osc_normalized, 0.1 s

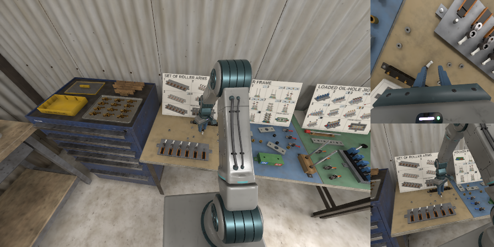R 573 -9 61, -1 1 -100, -49 87 2, 30. Base. Head -4 48. Camera 2 144 756, 67 -5 -74, -7 -100 0

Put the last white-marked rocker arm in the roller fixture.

[0.036, -0.015, -0.017, 0.005, -0.001, -0.186, 0.46, 0.000, 0.000, 0.000, 0.000, 0.000]
